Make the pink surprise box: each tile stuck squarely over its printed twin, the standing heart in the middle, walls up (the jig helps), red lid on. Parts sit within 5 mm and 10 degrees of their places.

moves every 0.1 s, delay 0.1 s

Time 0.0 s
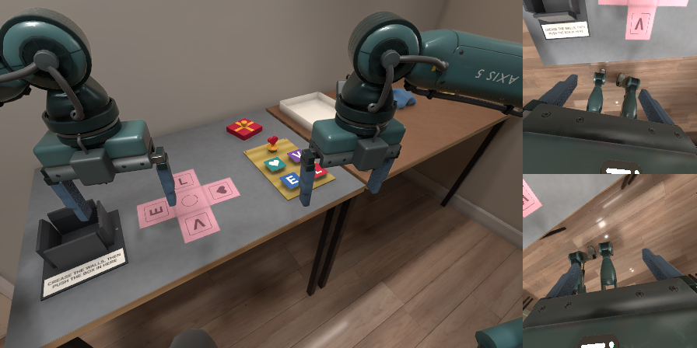C540 R532571322500600501597500523110e604529305 L451570314501600500597499522110e388526275

hold
B504499504
B513497514
B526495527
B538492539
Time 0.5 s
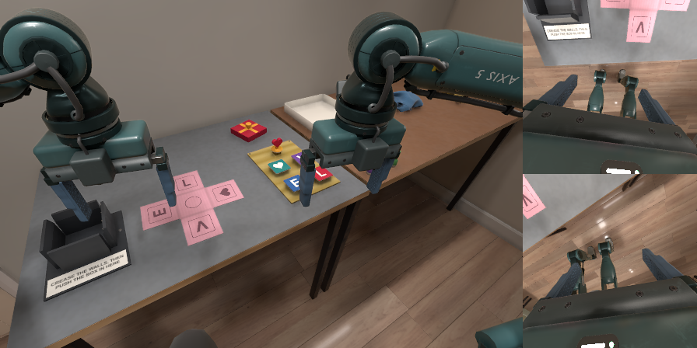C540 R532571322500600501597500523110e604529306 L451570314501600501597499522110e387526276

B548491550
B555490558
B560489562
B561489563
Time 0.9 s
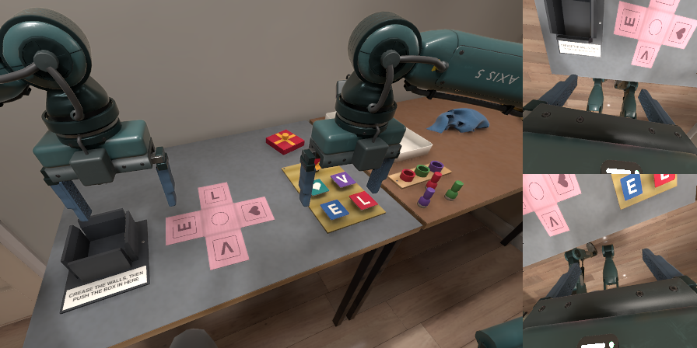C540 R532571322500600501597500523110e604529305 L451570314501600500597499522110e388526275

B559490561
B554491557
B546491549
B536493539
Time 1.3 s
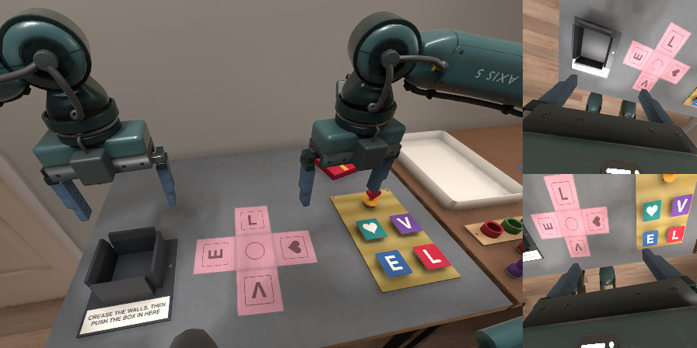C541 R532571322500600501597500523110e604529305 L451570314501600500597499522110e388526274

B525495527
B513497514
hold
hold
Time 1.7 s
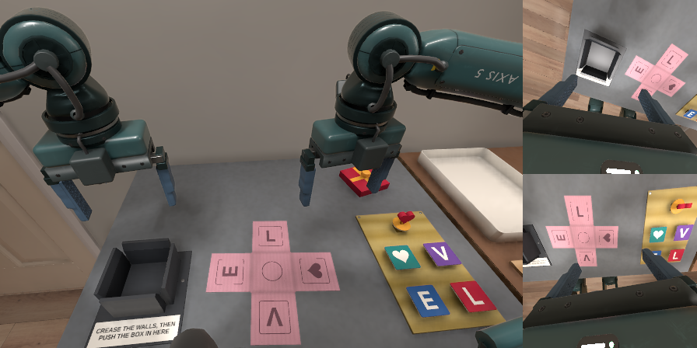C541 R532571322500600501597500522110e604529305 L451570314501600500597499522110e388526275

hold
hold
hold
hold
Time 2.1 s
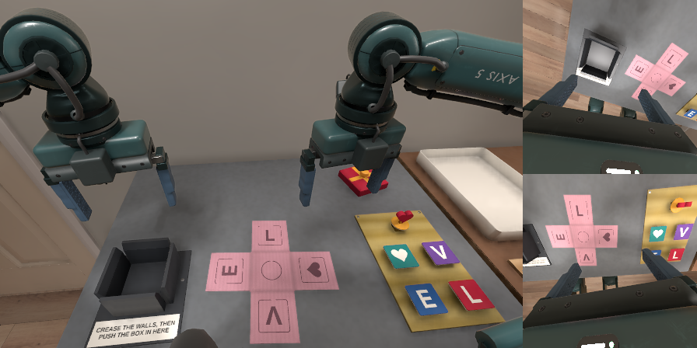C540 R532571322500600501597500522110e604529305 L451570314501600500597499522110e388526275

R501501500500500500460
R508507500500501500460
R517514500500502500460
R530524501500503500468
R539532502500504500500
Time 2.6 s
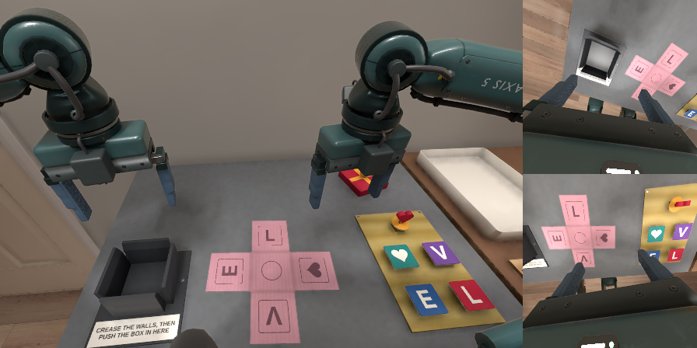C540 R537576322500600501598500521087e611533299 L451570314501600500597499522110e388526275

R544536502500505500500
R545537502499505500500
R545537502499505500500
R545537502500505500500
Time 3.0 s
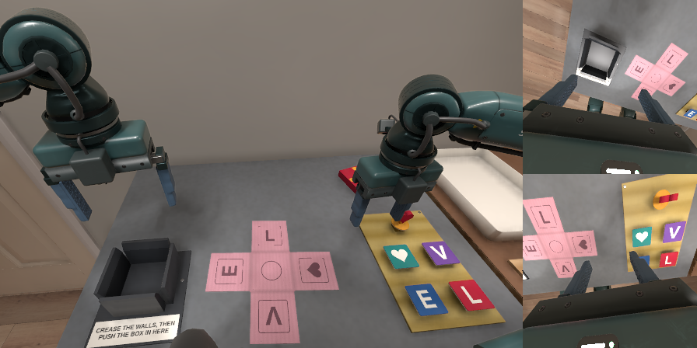C540 R556592323499600500599501513068e623540283 L451570314501600500597499522110e388526275

R541539502500504500500
R534540502500504499500
R520535501
R508526500
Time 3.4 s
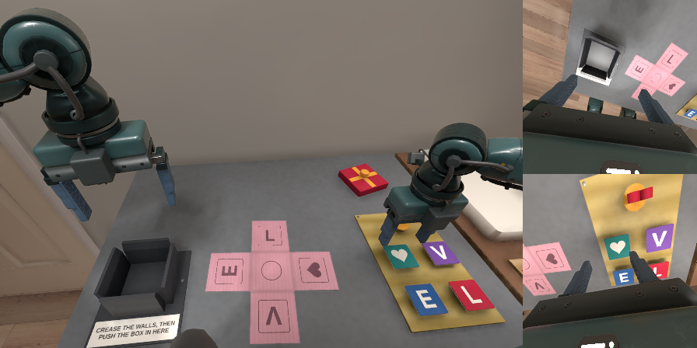C540 R573609323500600499600500507068e627542273 L451570314501600500597499522110e388526275

R502514500
R500506500
hold
hold
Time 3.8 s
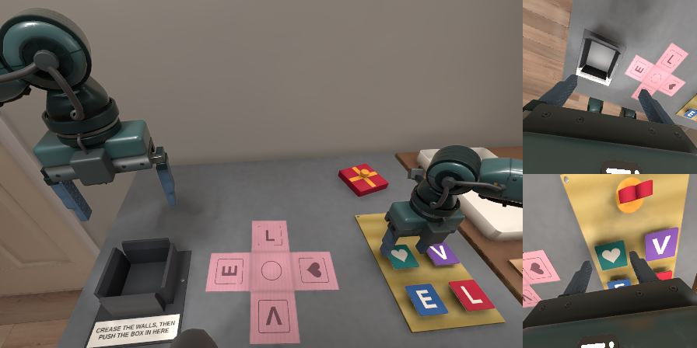C540 R574615323500600500600500507068e627543273 L451570314501600500597499522110e388526275

hold
hold
R502506500500500500497
R504512500500499500496
R503511500
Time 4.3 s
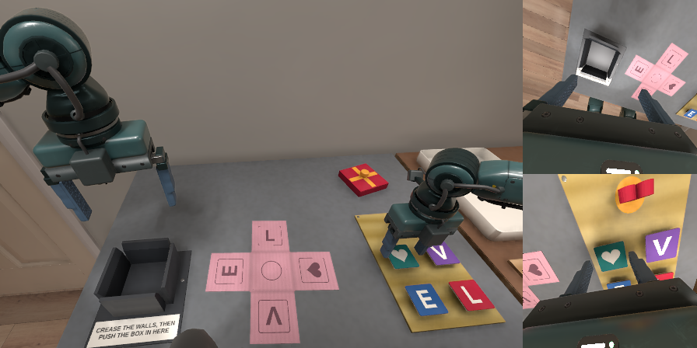C540 R575618323500600500600500507064e627543273 L451570314501600500597499522110e388526275

R501507500500500500497
R500504500
hold
hold
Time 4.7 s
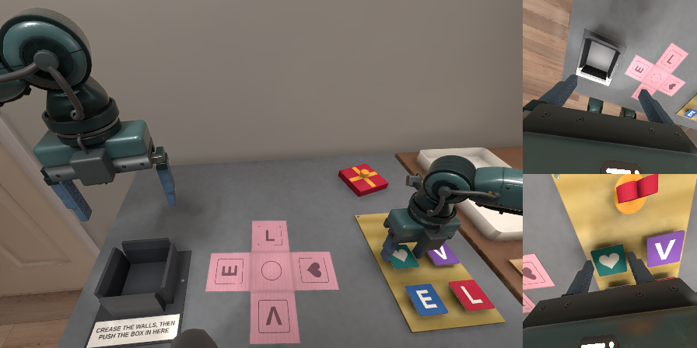C540 R575620324500600500600500507061e627543273 L451570314501600500597499522110e388526275

R500500499500500500497
R500500499500500500496
hold
R500500500500500500497
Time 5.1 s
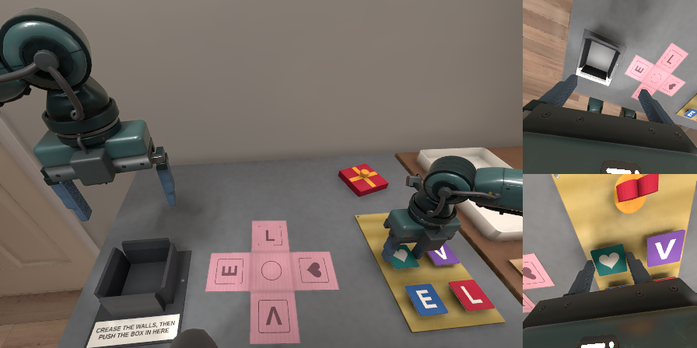C540 R575620323500600500600500507054e627543273 L451570314501600500597499522110e388526275

hold
R500500500500500500497
hold
hold
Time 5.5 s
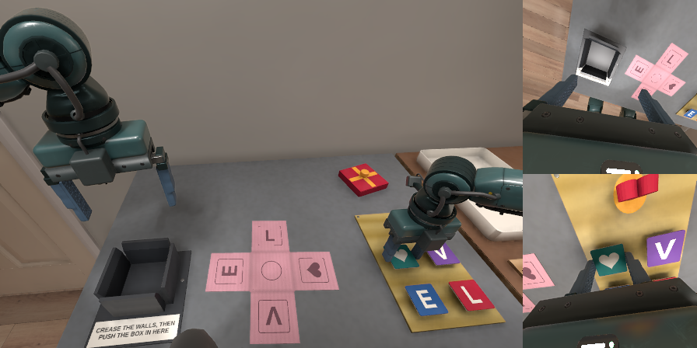C540 R575620323500600500600500507054e627543273 L451570314501600500597499522110e388526275

R499491500500500500496
R497482500500503500509
R488480499500512500500
R485486499500515500497
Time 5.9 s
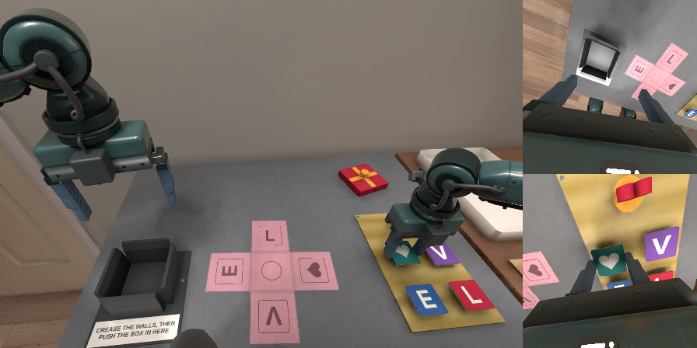C540 R573614323500600500600500499054e627543273 L451570314501600500597499522110e388526275

R492494500500508500500
R498499500
hold
R500500500500500500500
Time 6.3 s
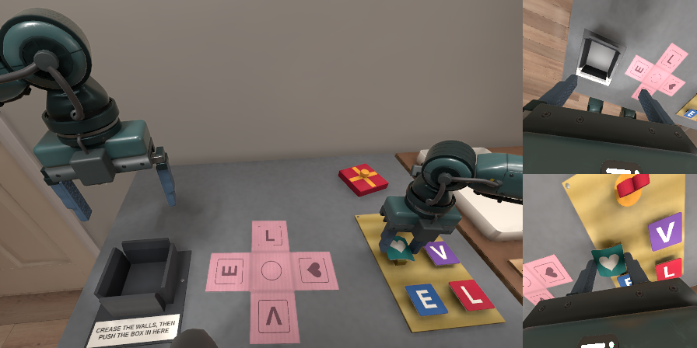C540 R570612323500600500600500492051e626543275 L451570314501600500597499522110e388526275

R497498500500504500500
R492495499500509500500
R484497498500516500500
R477501498500523500500
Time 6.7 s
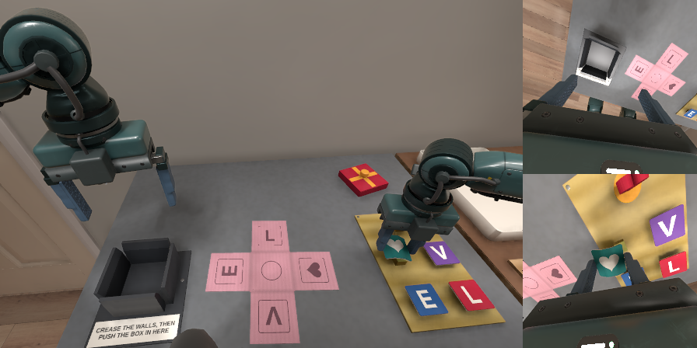C540 R567611323500600500598500478051e625543277 L451570314501600500597499522110e388526275

R473504498500527500500
R472505497500529499500
R471505497500530499500
R471505498500530500500
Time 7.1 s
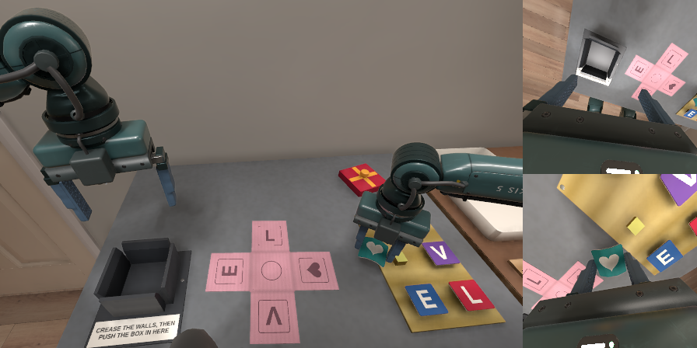C540 R554613322501600500579499439051e620545287 L451570314501600500597499522110e388526275

R471506497500530500500
R471506497500530500500e483504523
R471505497501530500500
R472505498501530500500
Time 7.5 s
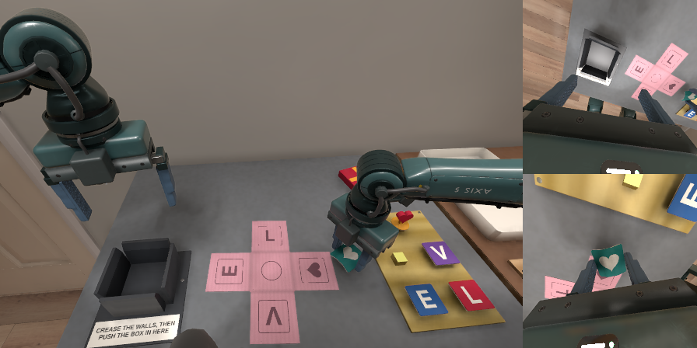C540 R540616320501600500539500408051e612548298 L451570314501600500597499522110e388526275

R473507497500529500500
R473507498500528500500
R479509498500521500500
R487511498500514500500
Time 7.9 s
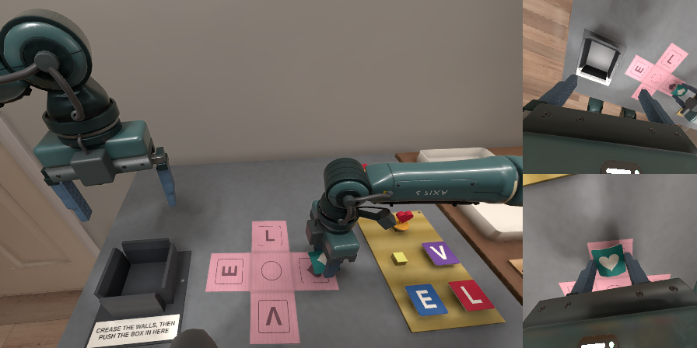C540 R530619320501600500507500400051e603552306 L451570314501600500597499522110e388526275

R494510499500507500500
R498505500
R500502500
R500501500500500501500
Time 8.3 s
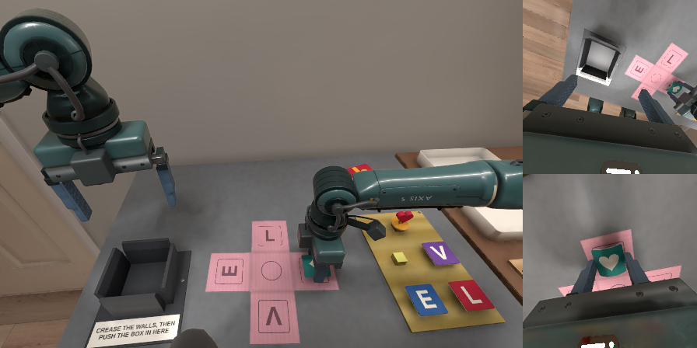C540 R528622320501600500500500400051e601554307 L451570314501600500597499522110e388526275

hold
hold
R500503499500501500500
R499506498
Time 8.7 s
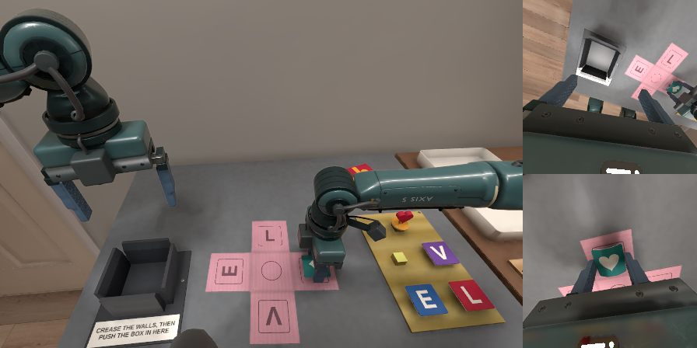C540 R528622319500600500500500400051e602554307 L451570314501600500597499522110e388526275

R499506499500501499500
R499504500
hold
R500501500500500501511
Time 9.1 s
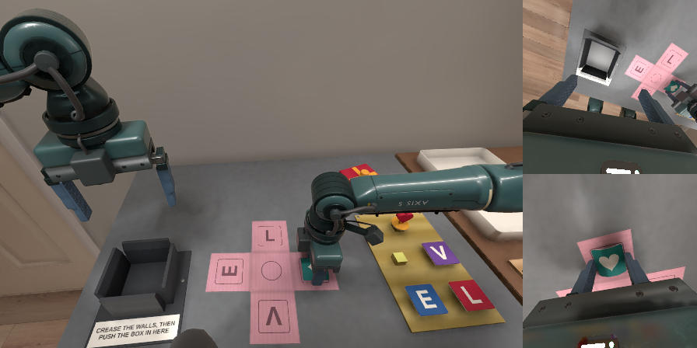C540 R528624319501600500499500400051e601555307 L451570314501600500597499522110e388526275

R500500500
R500500500500500500500
hold
R500499500
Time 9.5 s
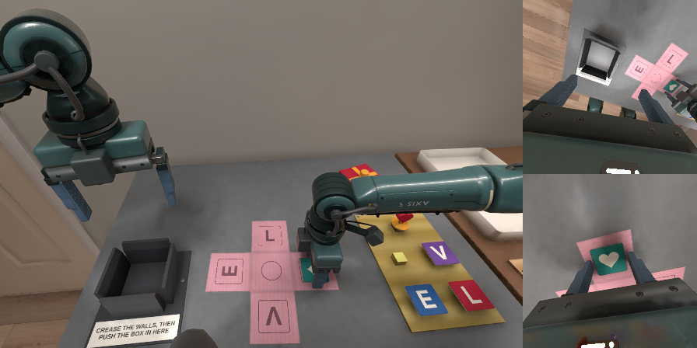C540 R528624319500600500499500400062e601555307 L451570314501600500597499522110e388526275

R500495497
R500492493
R500495483
R500500475
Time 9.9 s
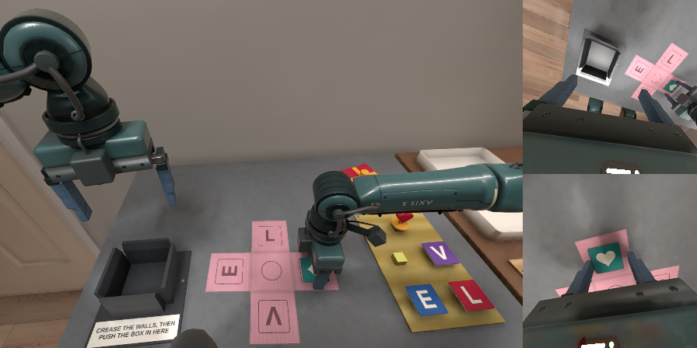C540 R528622315500600500499500400062e602555306 L451570314501600500597499522110e388526275

R500505481e501502499
R500508493e499500501
R500506499
hold
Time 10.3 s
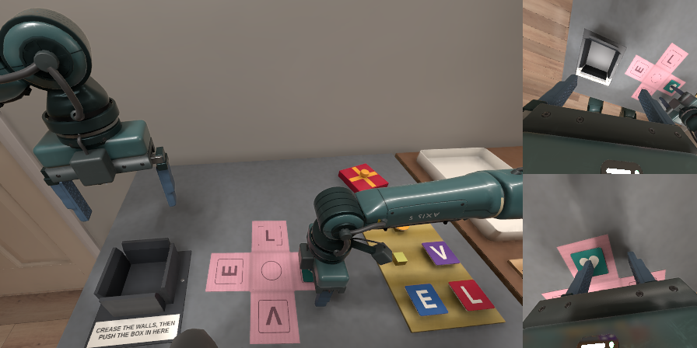C540 R528624311500600500499500400062e602555306 L451570314501600500597499522110e388526275

hold
R502493499
R507485499
R522481497500499500500
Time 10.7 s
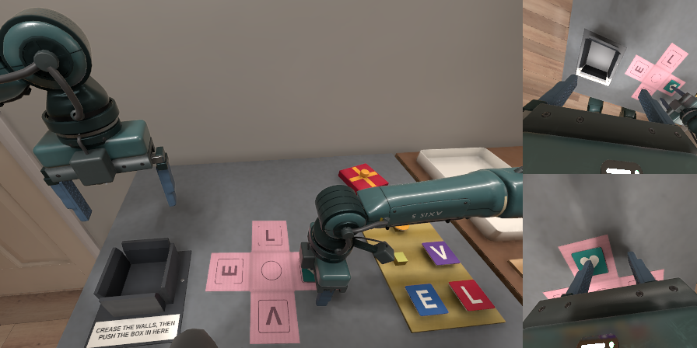C540 R529621310500600500499500400062e603554305 L451570314501600500597499522110e388526275

R538482494500498500506
R548487491500497500500
R551492490500497500500
R553494490499497500500
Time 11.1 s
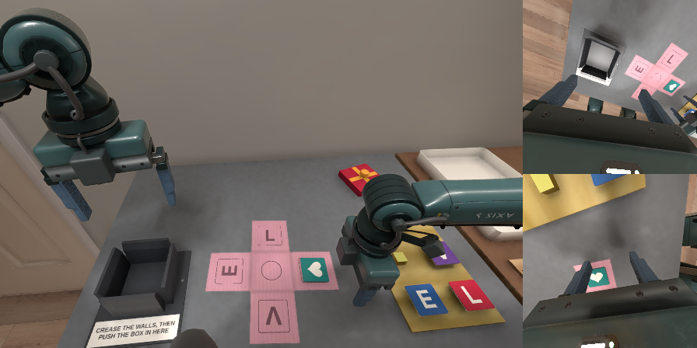C540 R552614306500600500503500400068e620547286 L451570314501600500597499522110e388526275

R553494491499497500500
R551494491500497500500
R548496491
R535503494500498499500
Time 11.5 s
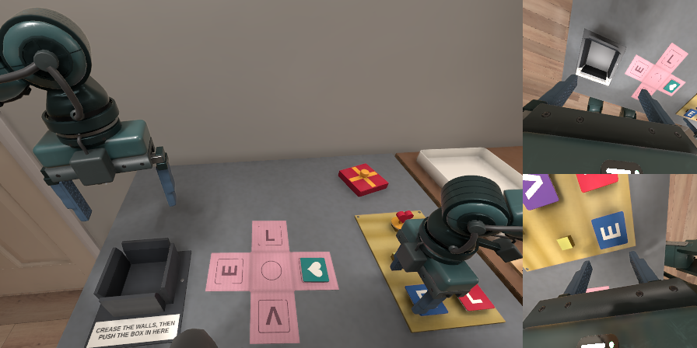C540 R571612302499600500506500400068e630539259 L451570314501600500597499522110e388526275

R521509497
R509508499
R502504500
hold
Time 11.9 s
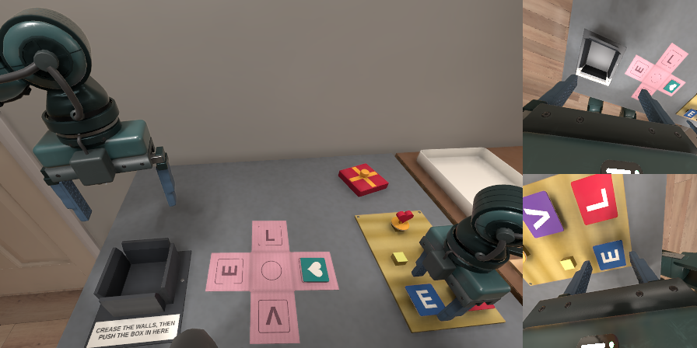C540 R577615301500600500508500400068e631538254 L451570314501600500597499522110e388526275

R500501500
hold
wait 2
R501506500500500500497
R501511499500500500496
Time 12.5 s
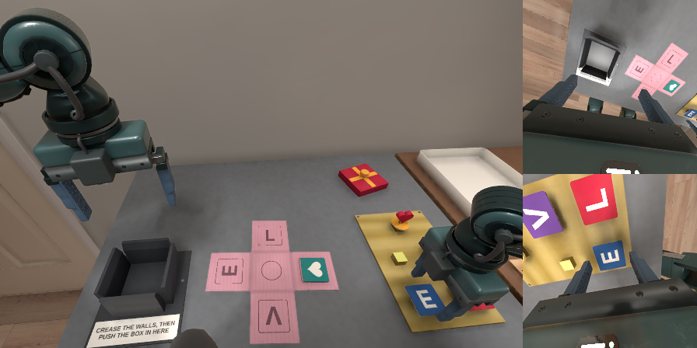C540 R577616301500600500508500400068e631538254 L451570314501600500597499522110e388526275

R501511499
R500507500500500500497
R500503500
R500501500
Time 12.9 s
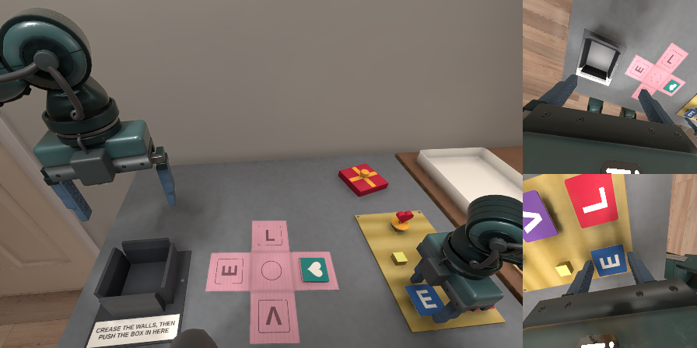C540 R577620301500600500508500400061e631538256 L451570314501600500597499522110e388526275

hold
R500501500500500500497
R500500500500500500496
hold
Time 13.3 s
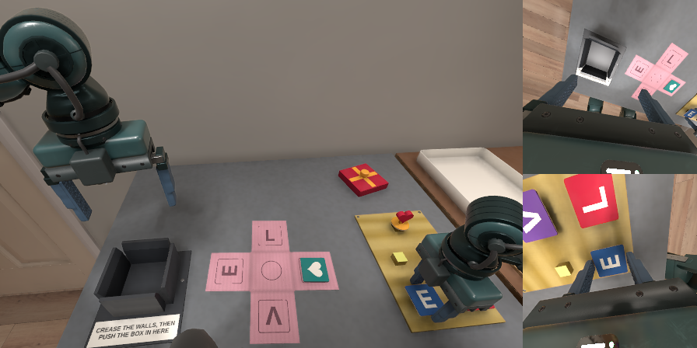C540 R577620301500600500508500400057e631538256 L451570314501600500597499522110e388526275

R500500500500500500497
hold
R500500500
hold
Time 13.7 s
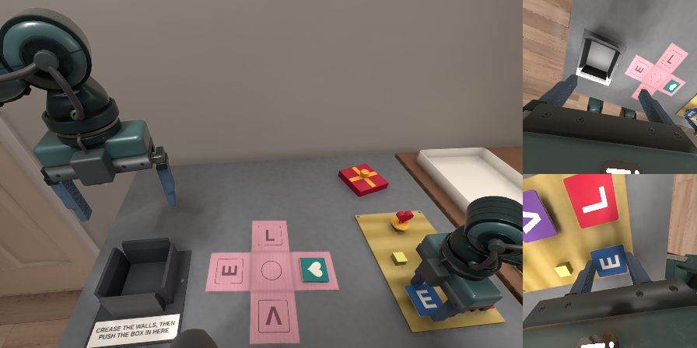C540 R577620301500600500508500400054e631538256 L451570314501600500597499522110e388526275

hold
R497490500500499500500 L492500498
R492480501500497500500 L481500495
R474481505500488500497 L466500491
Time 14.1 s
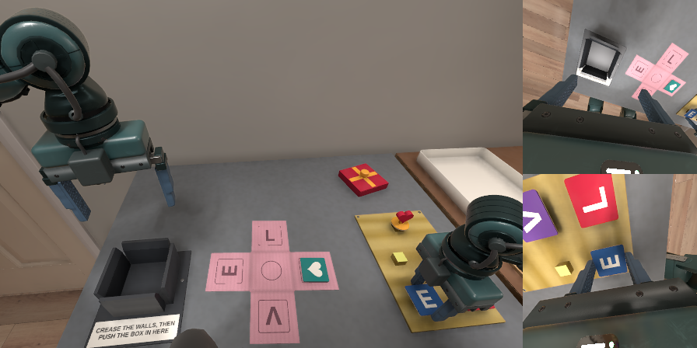C540 R576616301500600500510500400054e631538255 L447570313501600500597499522110e385527272

R455489509500479500509 L452500488
R444497511500475500500 L440501486
R442501511500474501500e472518569 L432501483
R441503511500474501500e464513568 L429500481
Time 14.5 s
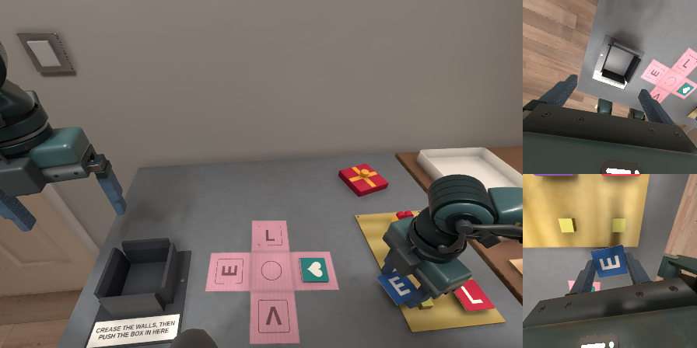C540 R556613305500600500539500408053e623545281 L426570308501600501597499522110e372531253

R441503511500473500500 L430499482
R441504511500473500500 L437500484
R441503511500473501500 L447500487499500500500
R441503510500473501500 L462500491
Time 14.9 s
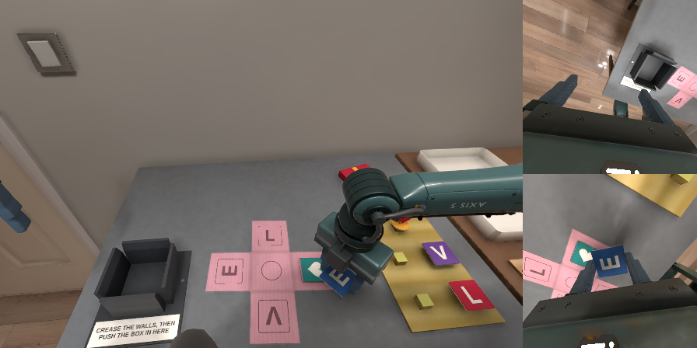C540 R527615311501600500576499435054e601551308 L394570300501600501597498522110e366535233

R441503511500473501500 L476500494
R440503512500473501500 L489500497
R440503511500474501500
R442504510500474501500
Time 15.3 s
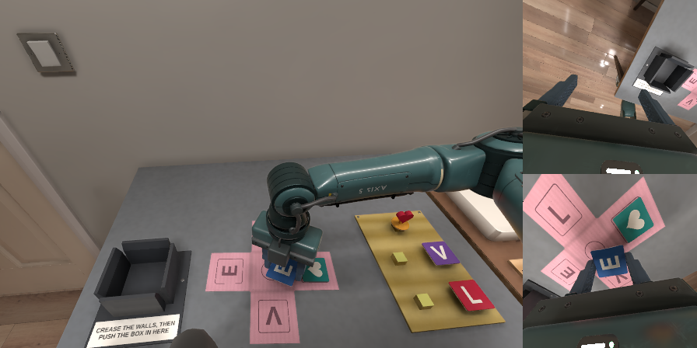C540 R504616315501600499594499467054e575554321 L388570298501600500597499522110e365536230

R446505510500476502500e448499510
R462511507501483501500e463502504 Le501497500
R479515504501490501500
R492512502
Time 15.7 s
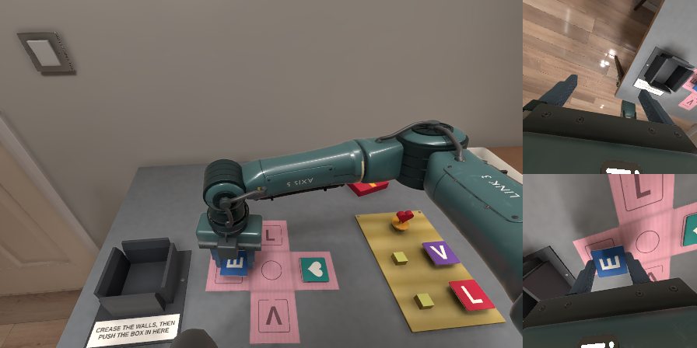C540 R484619319501600500600499497054e558555323 L388570299501600500597499522110e365535230

R498506501500499501500
hold
hold
hold
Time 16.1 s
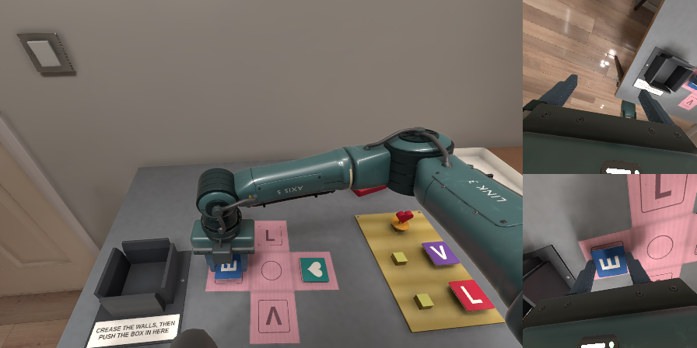C540 R483622320500600500600500499054e557556323 L388570299501600500597499522110e365535230

R500504501
R499507501
R499506500500499499500
R500504500
R500502500500500500500
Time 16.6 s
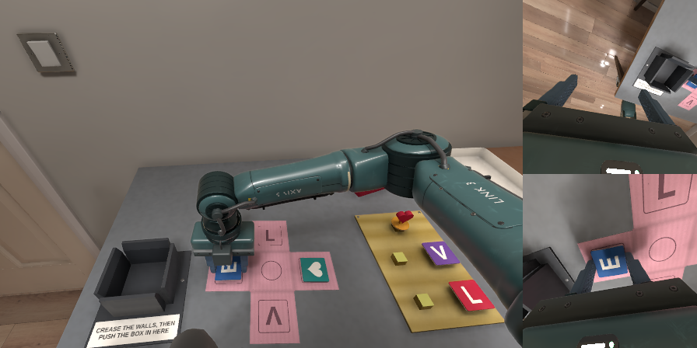C540 R482624320500600500600500500054e557557323 L388570299501600500597499522110e365535230

R500501500500500501510
R500500500500500500509
hold
hold
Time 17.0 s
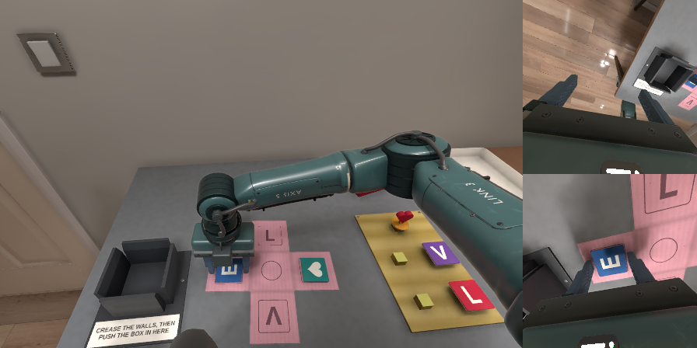C540 R482624320500600500600500500063e557558323 L388570299501600500597499522110e365535230

R501499500
R503496500
R507493501
R517495500
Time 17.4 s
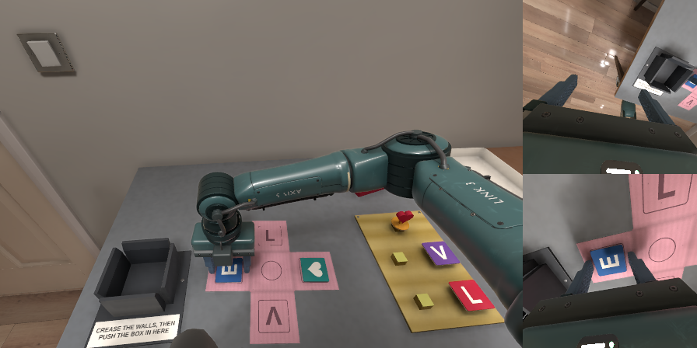C540 R484623320500600500600500500063e558557323 L388570299501600500597499522110e365535230

R525499500
R519505500
R507508500
R501506500
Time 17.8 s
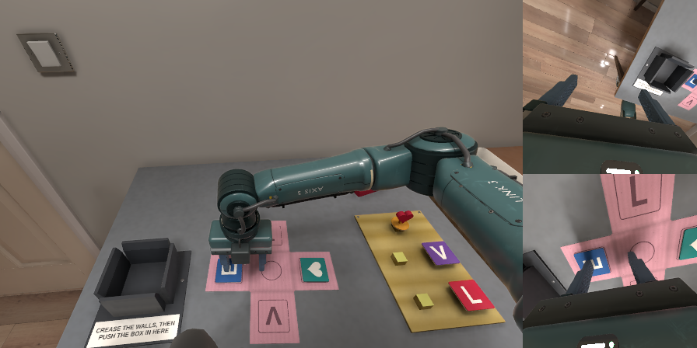C540 R491624320500600500600500500062e565557322 L388570299501600500597499522110e365535230

hold
hold
R503494500
R509485500
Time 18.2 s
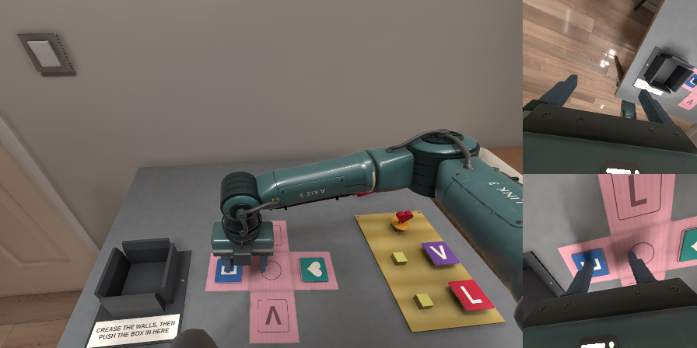C540 R492623320500600500600500500063e566556322 L388570299501600500597499522110e365535230

R526482502
R543485503500499500505
R553490503
R557495504500498500500
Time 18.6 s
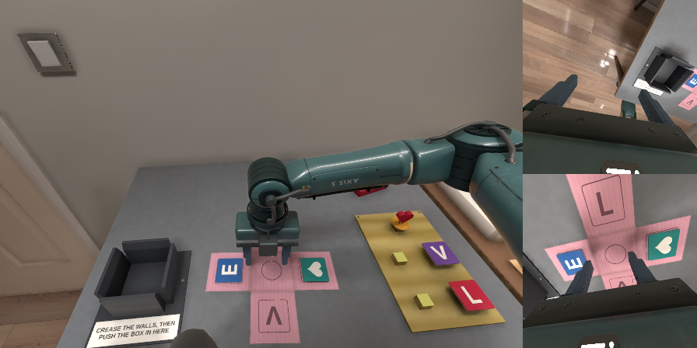C540 R508617321500600500600500501068e583551318 L388570299501600500597499522110e365535230

R558497504
R558497504499498500500
R558497503
R557497503500499499500
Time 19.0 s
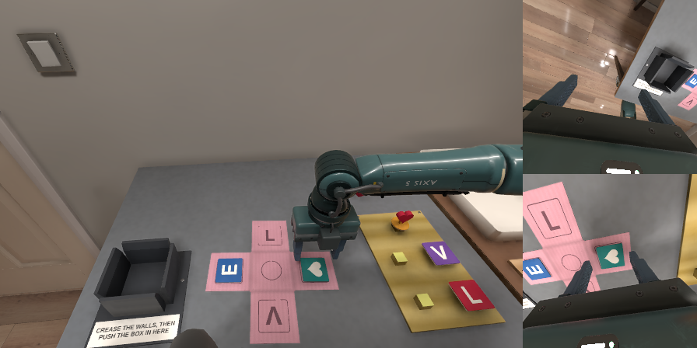C540 R535615322499600500600501504068e607548303 L388570299501600500597499522110e365535230

R557497504500499499500
R558497504500499499500
R558497504500498500500
R558497504500498500500
